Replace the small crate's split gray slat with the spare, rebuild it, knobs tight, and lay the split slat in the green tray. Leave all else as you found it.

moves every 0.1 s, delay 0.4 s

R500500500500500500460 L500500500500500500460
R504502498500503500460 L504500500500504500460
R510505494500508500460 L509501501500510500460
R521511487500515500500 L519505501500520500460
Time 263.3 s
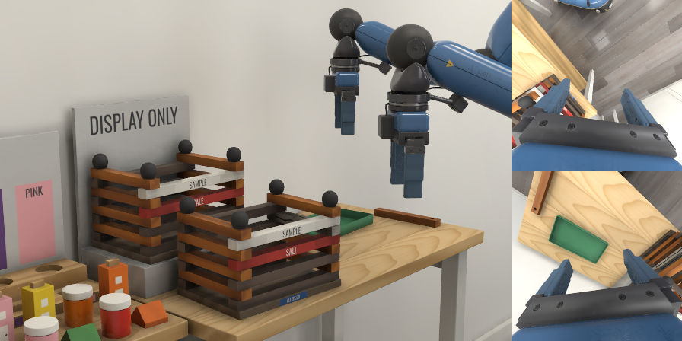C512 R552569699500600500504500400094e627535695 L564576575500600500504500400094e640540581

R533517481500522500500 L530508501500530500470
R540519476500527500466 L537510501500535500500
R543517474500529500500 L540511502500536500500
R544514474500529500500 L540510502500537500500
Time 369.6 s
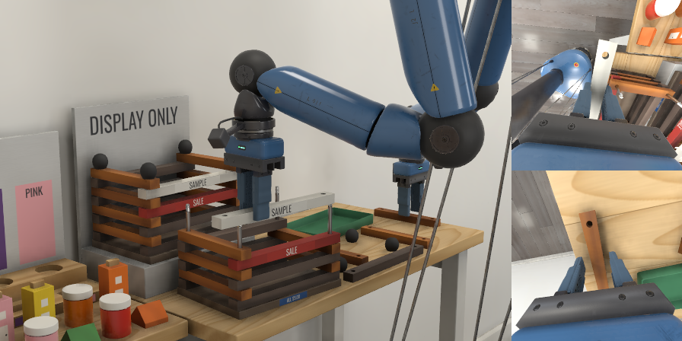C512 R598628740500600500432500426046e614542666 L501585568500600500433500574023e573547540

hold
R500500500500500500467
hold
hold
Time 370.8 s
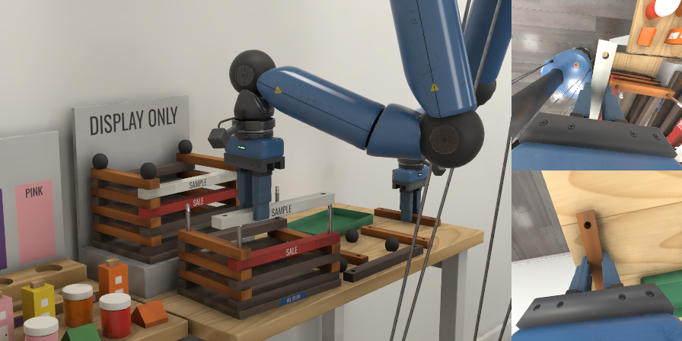C512 R598632740500600500433500426023e614540669 L501585568500600500433500574023e573547540

R478453466
R473449459500501500500
R471448456
R471450456499501500500
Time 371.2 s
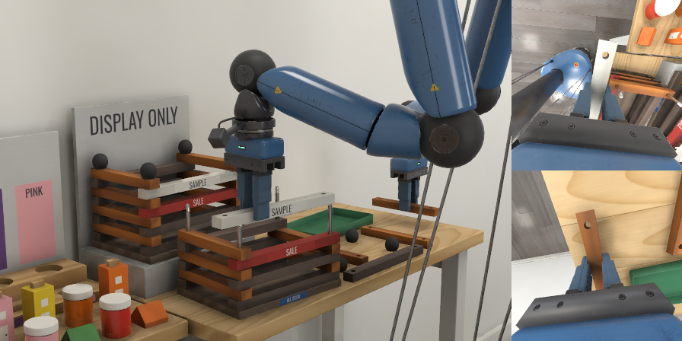C512 R595622736500600500433500426023e614543662 L501585569500600500433500574023e573547540

R471457456
R471466456499501500500
R471478456
R471488456499501501500
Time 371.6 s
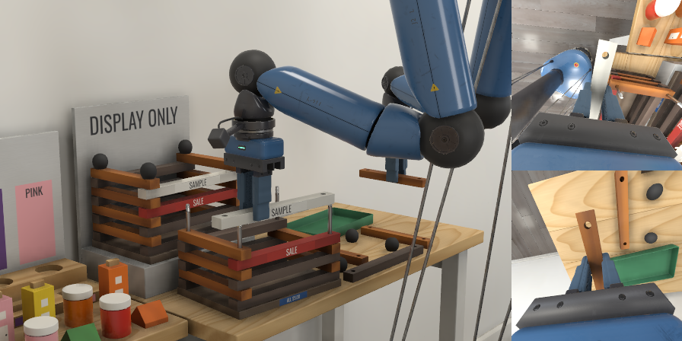C512 R584600718501600501431501427023e615548646 L501585568500600500433500574023e573547540

R471496456499502501500
R470499456
R470500457499501500500
R471501456499501500500
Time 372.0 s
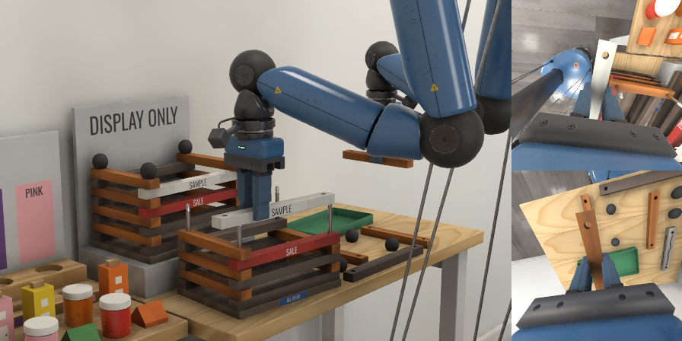C512 R571587699501600501430501428023e616550637 L501585569500600500433500574023e573547540

R471501456
R470500456499501501500
R470500456
R470500456500501500500
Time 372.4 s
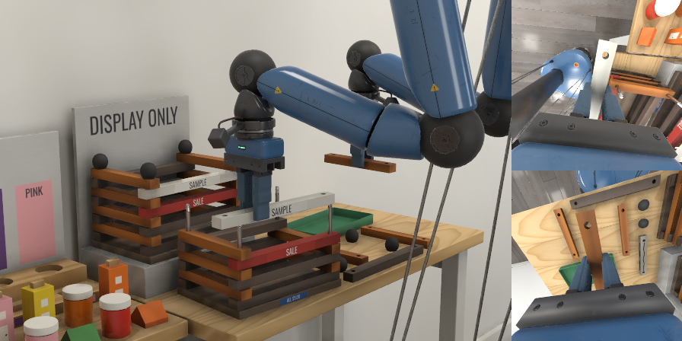C512 R558586680501600501429501430023e618550632 L501585568500600500433500574023e573547540

R470500456500501500500
R470500456499501501500
R471500459499501501500
R474500462499501500500
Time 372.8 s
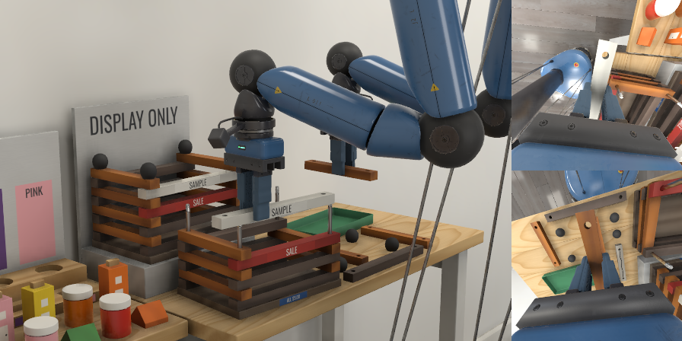C512 R546586660501600500428501431023e617550631 L501585568500600500433500574023e573547540

R478500467499501500500
R483500474
R488500482500501501500
R493500489
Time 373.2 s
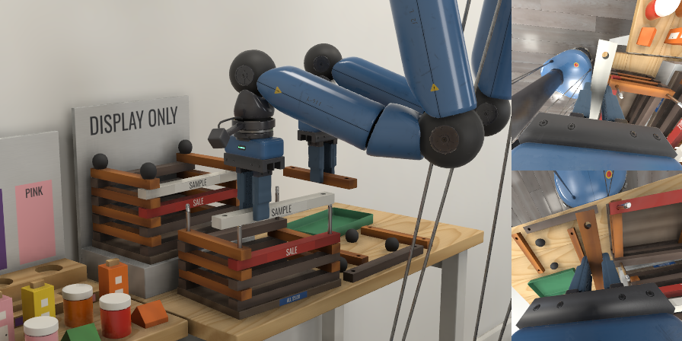C512 R534586642501600501427501432023e610549631 L501585568500600500433500574023e573547540

R496500495
hold
hold
hold
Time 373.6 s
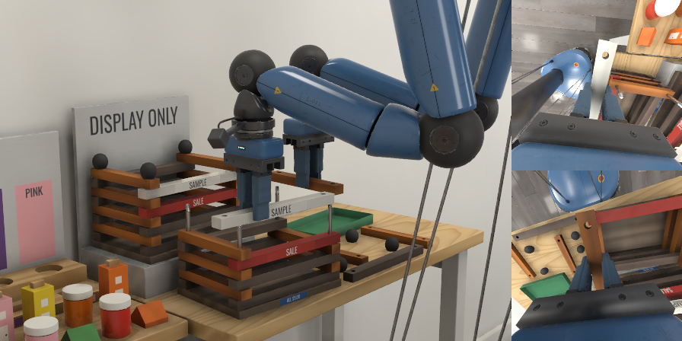C512 R527586632500600500426500433023e604548629 L501585568500600500433500574023e573547540

hold
R500501500498500500500
R500503500497501500500
R500505500497501500500
R500507501498500501500
R500509501
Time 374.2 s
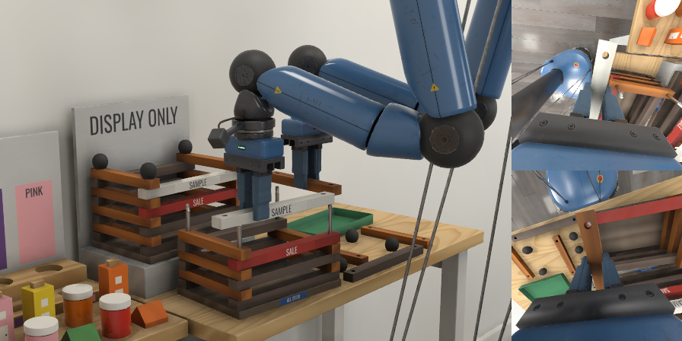C512 R526586631500600500426500433023e603548629 L501585568500600500433500574023e573547540

R501510501
R501509501
R501507500
R500505500502500499500
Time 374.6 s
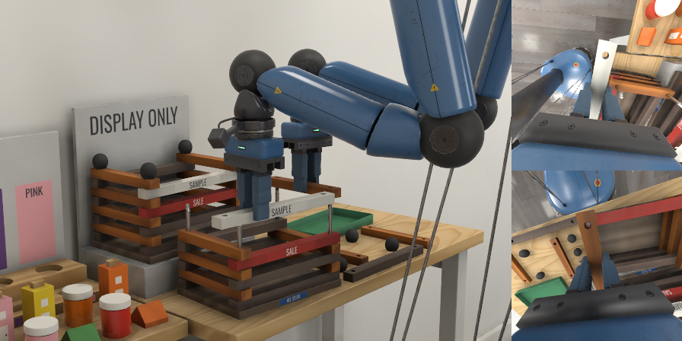C512 R526588631500600496425497434023e604548630 L501585568500600500433500574023e573547540

R500503499504500499500
R500501499503500499500
hold
hold
